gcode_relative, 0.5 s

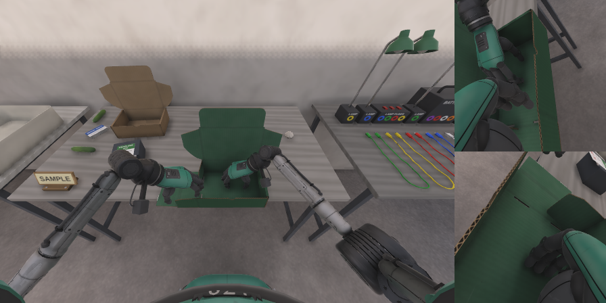R 464 -37 797, 1 0 -100, 8 100 0, 53, tips 16 11 124, 21 79 125, 4 80 125, -12 81 121, -27 83 110. L 360 145 900, 1 10 -99, -39 92 9, 80, tips 15 -3 125, 21 -90 126, 4 -107 125, -12 -107 121, -29 -104 102. Base. Head 0 43. Camera 104 0 1377, 69 0 -72, 0 -100 0

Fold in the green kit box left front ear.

T1 G91 G1 X0.1 Y0.2 Z-0.3 A0.0 B0.0 C0.0 S51.4
T1 M100 (thumb) 0.1 1.3 -0.2
T1 M100 (index) 0.1 1.2 0.5
T1 M100 (middle) 0.0 1.3 -0.4
T2 G91 G1 X-45.5 Y16.9 Z-7.2 A-15.8 B-1.3 C13.1 S77.5
T2 M100 (middle) 0.5 7.3 0.4
T2 M100 (ring) -0.1 1.0 0.0
